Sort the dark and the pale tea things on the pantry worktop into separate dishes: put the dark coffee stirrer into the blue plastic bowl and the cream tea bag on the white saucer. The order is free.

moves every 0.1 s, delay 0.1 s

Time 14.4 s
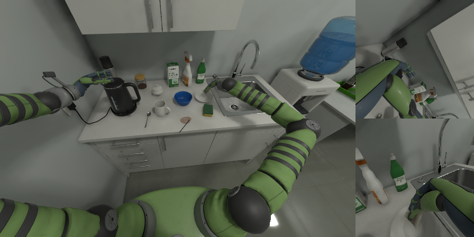C549 R556633441449577540556495583006t515532646i523550643m506555643e630601322 L419572381587504550549480415118t515527641i523390644m506390644e402526248

R493530504
R492533506
R493529505
R495524504
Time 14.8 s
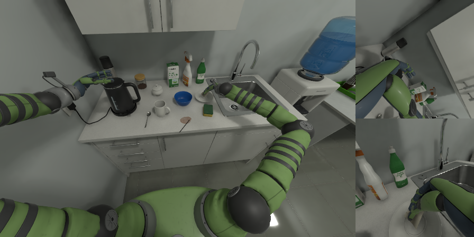C549 R553643443449577539556495583006t515532646i523550643m506555643e629607325 L419572381587504550549480415118t515527641i523390644m506390644e402526248

R497515502
hold
hold
hold
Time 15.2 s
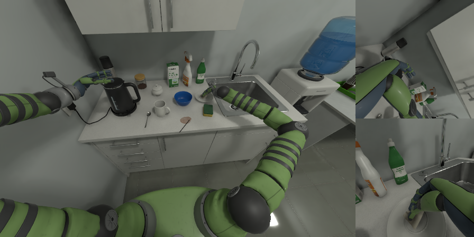C549 R552647444449577540556495583006t515532646i523550643m506555643e629610326 L419572381587504550549480415118t515527641i523390644m506390644e402526248

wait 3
R499498499
hold
hold
Rt500499500i500501500
Rt500494500i501506501m500504500
Rt500486500i501514501m500510500
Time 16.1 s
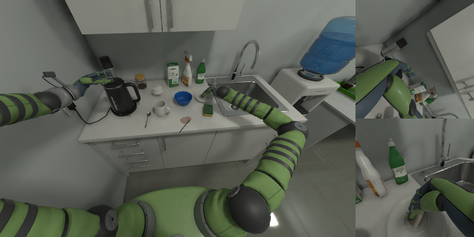C549 R552647444449577539556495583007t515531646i523550643m506555643e629610326 L419572381587504550549480415118t515527641i523390644m506390644e402526248

Rt500484500i500516500m500513500
Rt500488500
hold
Ri500502500
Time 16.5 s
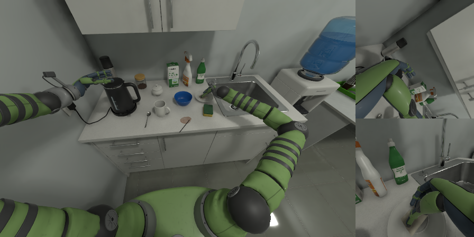C549 R552647444449577539556495583038t515515646i523567644m506568643e629610326 L419572381587504550549480415118t515527641i523390644m506390644e402526248

hold
hold
hold
hold
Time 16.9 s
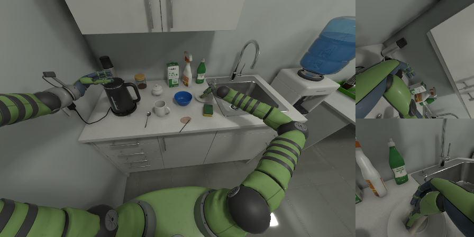C549 R552647444449577539556495583040t515514646i523568644m506568643e629610326 L419572381587504550549480415118t515527641i523390644m506390644e402526248

R501488498t500497500i500502500m500502500 L509505498497500503500t500498501i500502500m500502500
R503477496t500492499i500508500m500508500 L519511496494499507500t500493502i500508500m500508500
R507463491t500487498i500513500m500513500 L532517495491499511500t500489502i500512500m500512500
R512456484t500485498i500514500m500514500 L540522494488499514500t500490502i500512500m500512500
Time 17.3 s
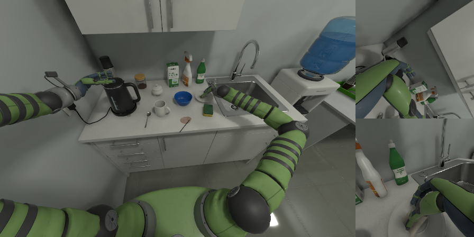C549 R553643443449577540556495583050t515509646i523573644m506574643e629606325 L422575381586509550551479416112t515522643i523395644m506395644e403525246

R519453476499501501500 L547526494486499516500t500492502i500512500m500512500
R524454471i500505500 L549528493485499517500t500490500i500512500m500512500
R522464473 L540523494488498515500i500512500m500512500
R517476478 L528516496492498511500i500512500m500512500
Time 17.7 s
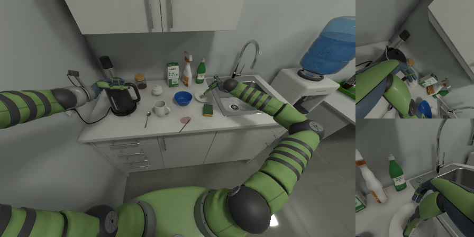C549 R559628436449576540557496582074t515496644i523585644m507585643e634597316 L437585379582532547555475421083t515509644i523412644m506411644e405525244

R511485483 L519511497494499508500t500495501i500512500m500512500
R509488486 L516509497495500506500i500512500m500512500
R509488487 L515508497495500506500t500492499i500512500m500512500
R510488486499500500500 L515508497496500505500t500494500i500512500m500512500
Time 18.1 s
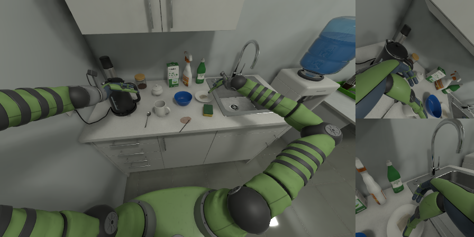C549 R563623430449576539557496582075t515496644i523586644m507585643e637594311 L444590378578543546559475423062t515504645i523427644m506427644e406524245

R510489486 L514508498496499505500t500491501i500511500m500512500
R509490487 L514508498496499505500t500488502i500505500m500505500
R508491488 L512507498496499505500t500488501i500504500m500504500
R508491488 L512506498496500504500t500488501
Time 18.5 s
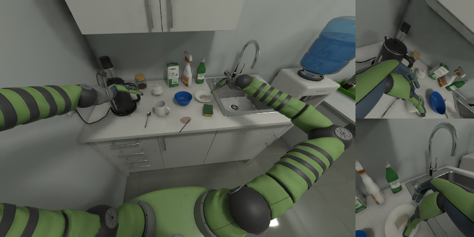C549 R566620426449577539557497582075t515496644i523586644m507585643e639592307 L448593378575549544561475425039t515493646i523439644m506439644e409523246

R508492489 L513506497496500504500t500488500
R508492489500500501500 L512506497497500504500t500498500i500502499m500501499
R508492489 L512507497497499504500t500490501i499507497m500504498
R508492488 L512507498497499504500t499497500i500499500m500499500
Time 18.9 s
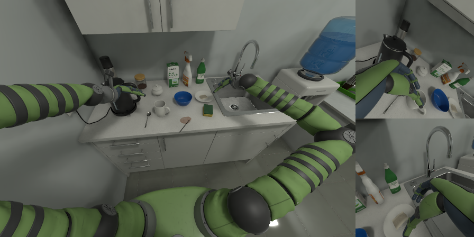C549 R569617423449577539557497582075t515496644i523586644m507585643e640591303 L452595377572554542562475426026t515482647i523442643m506441643e414522247

R507492488 L512507498496500504500t500492501i500502500m500501500
R510490484499501500500 L516509497495500506500t500502499i500496501m500498501
R517485477 L525514496492500509500t500501500i500498501
R524479468499501500500e512494466 L535520496490499512500
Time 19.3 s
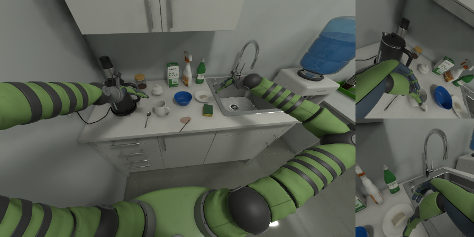C549 R572615419449577539558498582075t515496644i523586644m507585643e642589297 L457598377569560540564475427020t515477647i523442643m506441643e425520249

R529476462499501501500 L544526495487498515500
R531475459 L550530496485498517500
R528476462499500501500 L553532496484498518500
R524479467e509499465 L554533495484498518500
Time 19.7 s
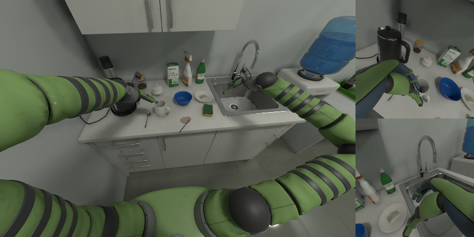C549 R581607407448576539559499581075t515496644i523586644m507585643e647587283 L470608375557576531569476432022t515478647i523441644m506441643e455521253

R515486477e506502478 L553533495484498518500
R507492487499500500500 L554533495484498518500
L554533496484499519500
L554533496485499518500
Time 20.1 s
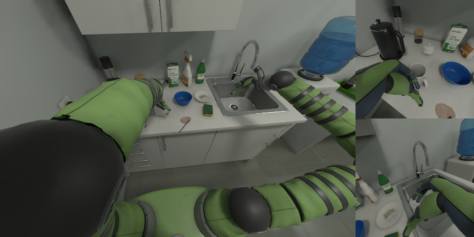C549 R587603400448577538559500581075t515496644i523586644m507585643e648587278 L487620373539591517576479438022t515478647i523441644m506441643e484531258

L552533496485499518500
L550532496486499517500
L544528496487499515500
R499499499 L537523496489499512500
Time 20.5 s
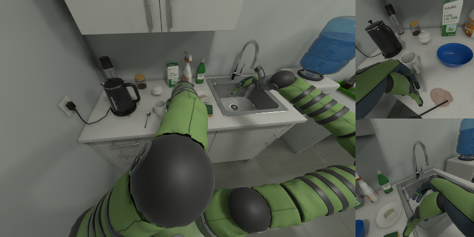C549 R586603400448577538559500581075t515496644i523586644m507585643e648587277 L503631371519598501580485442022t515478647i523441644m506441643e503546264

L524515497493499508500
hold
hold
hold
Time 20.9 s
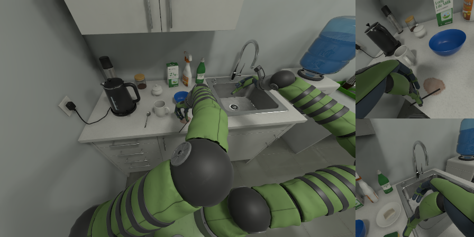C549 R586603400448577538559500581075t515496644i523586644m507585643e647587277 L511636370509599493582488444022t515478647i523441644m506441643e509552267

hold
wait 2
L499498498
L499497498
hold
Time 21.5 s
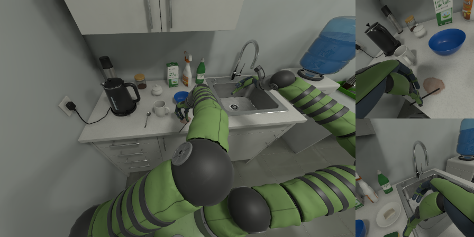C549 R586603400448577538559500581075t515496644i523586644m507585643e648587277 L511636370510599493582488444022t515478647i523441644m506441643e509552267

hold
L499499499
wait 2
L499510499e500502504
L499521499
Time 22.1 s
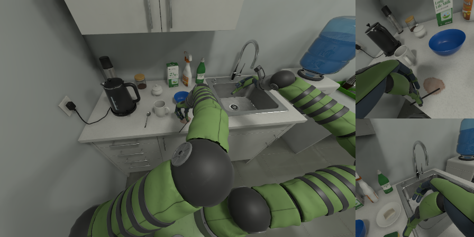C549 R586603400448577538559500581075t515496644i523586644m507585643e648587277 L511636370510599493582488444022t515478647i523441644m506441643e509552267

L499531498500499500500
L499533498
L499529498
L499523498
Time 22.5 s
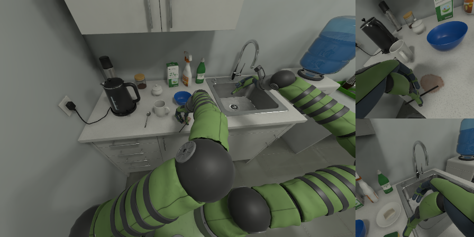C549 R586603400448577538559500581075t515496644i523586644m507585643e648587277 L511646370509599493582488445022t515478647i523441644m506441643e511555269

L499514499
L499506499
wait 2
L500502499t500497499i500504500m500505500
hold
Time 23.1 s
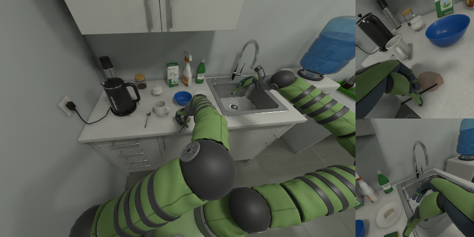C549 R586603400448577538559500581075t515496644i523586644m507585643e648587278 L511650370510599493583488445021t515478647i523442644m506441644e512556269

Lt500496499i500504500m500505500
Lt500495500i500503501m500505500
Lt500495500i500503501m500505500
Lt500495500i501503501m500505500
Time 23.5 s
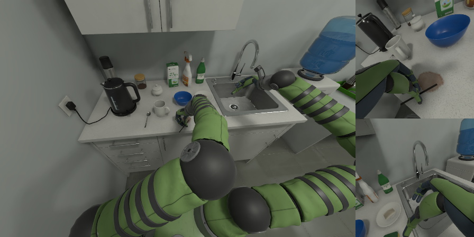C549 R587603400448577538559500581075t515496644i523586644m507585643e648587278 L511650370510599494583489445009t515472646i523448643m506448644e512557270

Lt500496499i501504500m500505500
Lt500496499i500504500m500505500
L500501498t500496499i500504500
L500501498t500499500i500499500m500500499
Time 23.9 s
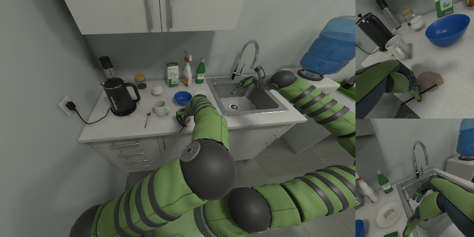C549 R587603400448577538559500581075t515496644i523586644m507585643e648587278 L511650370510599493583488445000t515467646i523453643m506453644e512557270

Lt500495500i499501499m500502499
Lt500494500
Lm500503499
Li500502500
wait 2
L500501497500496499500
L500501496500491500500
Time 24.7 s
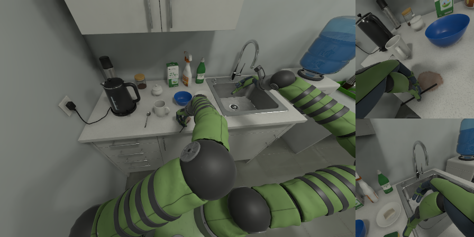C549 R586603400448577538559500581075t515496644i523586644m507585643e648587278 L511650370510599493583488445000t515466646i523454643m506453644e512557270

L500501494500485500500
L500501493500481500500
L500501492500478500500
L500501492500477500500
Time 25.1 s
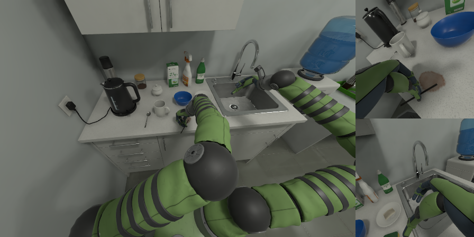C549 R586603400448577538559500581075t515496644i523586644m507585643e648587278 L511650369511599495590488459000t515466646i523454643m506453644e515560270

L501501492500477500500e506511506
L501501491499477500500e501505509
L501501491499478500500e497501512
L500501492499479500500e498501511
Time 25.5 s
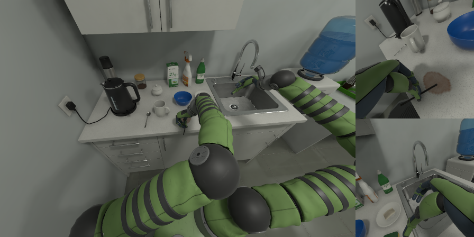C549 R586603400448577538559500581075t515496644i523586644m507585643e648587278 L511650367512599498598488483000t515466646i523454643m506453644e516562272

L500501493500482500500
L500501495500486500500
L500501496500491500500
hold
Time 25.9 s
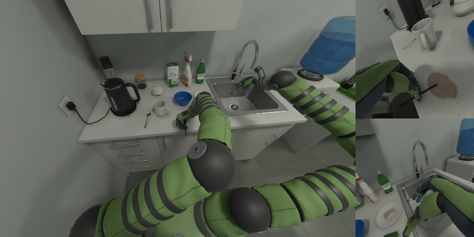C549 R586604400448577538559500581075t515496644i523586644m507585643e648587277 L512650365512599501599488502000t515466646i523454643m506453644e516563274

hold
hold
L499500498t501496500m500502499
Lt500499500i500501500m500501500
L499499498t500501500i500499500m500499500
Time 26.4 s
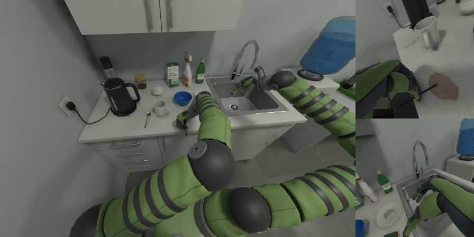C549 R586604400448577538559500581075t515496644i523586644m507585643e648587277 L512650365512599501599488505000t515467646i523454643m506453644e516564274

L500498498t500501500i500498500m500498500
L500496499t500502500i500497500m500497500
L500494497t500503500i500497500m500497500
L500494487t500506501i500494500m500493500
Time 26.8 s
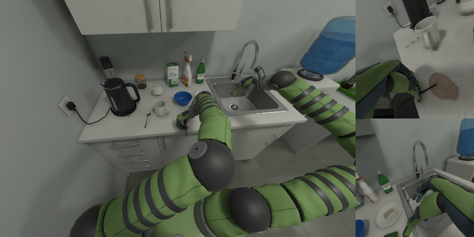C549 R586604400448577538559500581075t515496644i523586644m507585643e648587277 L512650365512599501599488505003t515469646i523451643m506450644e516563274

L502496476500499500500t500509500i500490500m500491500
L503498470t500507500
L503498472m500496500
L502499481500499500500
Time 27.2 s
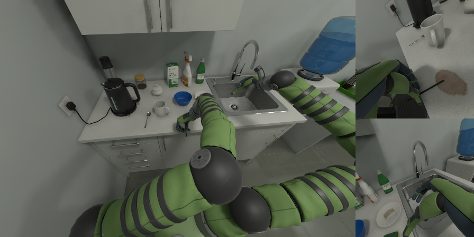C549 R586604400448577538559500581075t515496644i523586644m507585643e648587277 L513649357512599501599488506019t515476646i523442643m506442644e517561267

Lt500501500
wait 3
L499499499
L499500499
L498503498
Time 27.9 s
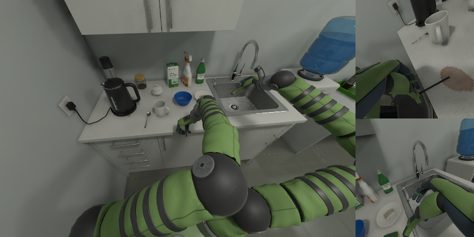C549 R586604400448577538559500581075t515496644i523586644m507585643e648587277 L513649355512599501599488507021t515477647i523441643m506441644e517561265

L498507498
L498510498500501499500e500501502
L499510498e500501502
L499507498e499501502
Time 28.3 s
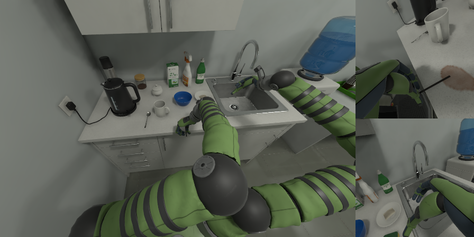C549 R586604400448577538559500581075t515496644i523586644m507585643e648587277 L513652355512599500599488506021t515477647i523441643m506441644e517561265

Le500501501
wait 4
L499500499
hold
hold
Lt500495500i500504501m500505500
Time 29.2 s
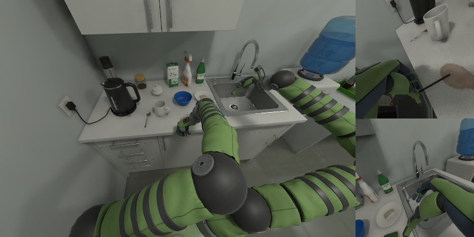C549 R586603400448577538559500581075t515496644i523586644m507585643e648587277 L513653354512599501599488506021t515477647i523441643m506441644e517561265

hold
Lt500495500i500504500m500505500
Lt500496500i500506500m500505500
Lt500496499m500505500
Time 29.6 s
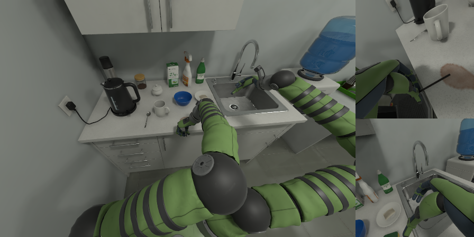C549 R586603400448577538559500581075t515496644i523586644m507585643e648587277 L513653354512599501599488506009t515471647i523447644m506447644e517561265

Lt500496499i500505500m500505500
Lt500501500i500506500m500505500
Lt500499500i500503498m500501499
Lt500494500i499504497m500501498
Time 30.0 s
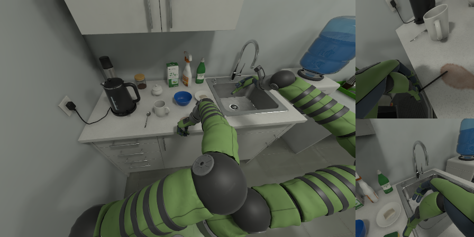C549 R586603400448577538559500581075t515496644i523586644m507585643e648587277 L513653354512599501599488506004t515470646i523452645m506451644e517561265

Li499502498
Lt501492500m500502499
Lt501494500i499503499m499503499
Li499504499
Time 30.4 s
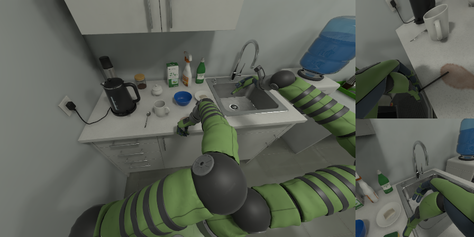C549 R586603400448577538559500581075t515496644i523586644m507585643e648587277 L513653354512599501599488506003t515468646i523450644m506450644e517561265

hold
hold
L499488502
L498476507
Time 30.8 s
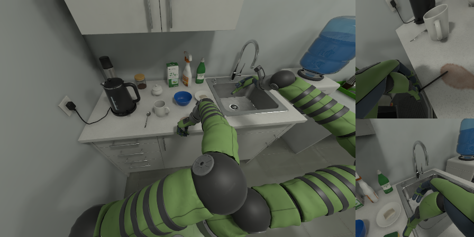C549 R586603400448577538559500581075t515496644i523586644m507585643e648587277 L513652355512599500599488506002t515468646i523451644m506450644e517561265

L498463517501501501500
L498456528502502501500
L499456540504504501500
L499459550505505501500e489500532
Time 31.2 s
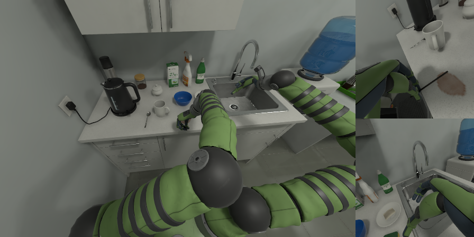C549 R586603400448577538559500581075t515496644i523586644m507585643e648587278 L513639363511599502599488504002t515468646i523451644m506450644e515559269

L499466558507507501500e490505538
L498472562508507502500e490509542
L498479565510509502500
L498484565511511502500
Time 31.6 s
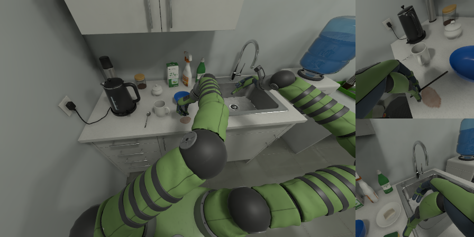C549 R586603400448577538559500581075t515496644i523586644m507585643e648587277 L512630383510599509599491495002t515468646i523451644m506450644e511562282

L497488562514513503500
L497492558516515503500
L497495550518516504500
L497499543518517504500
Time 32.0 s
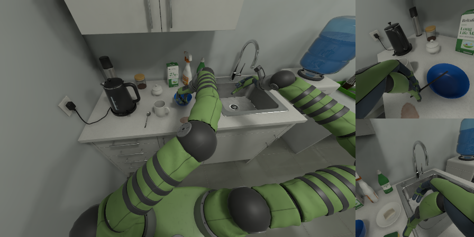C549 R586603400448577538559500581075t515496644i523586644m507585643e648587277 L512627404509597523598496478002t515468646i523451644m506450644e511567290

L496501536518517504500
L495504532518517504500
L495505527518517504500e508504490
L495506523517516504500
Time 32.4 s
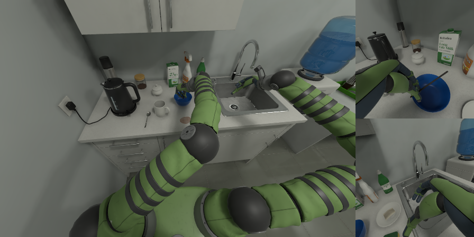C549 R586603400448577538559500581075t515496644i523586644m507585643e648587277 L511627417510591539591507460002t515468646i523451644m506450644e513569288

L496505518515514503500
L497505513512512502500
L497502508508507502500
L498501503504504501500
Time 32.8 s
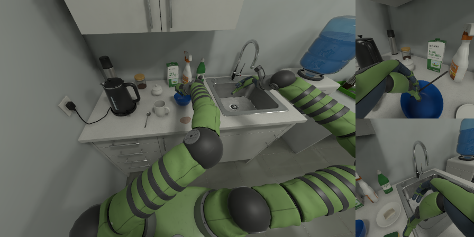C549 R586603400448577538559500581075t515496644i523586644m507585643e648587277 L510629423514585550585516449002t515468646i523451644m506450644e515570286

hold
hold
hold
L500511500
L500524502e504511506
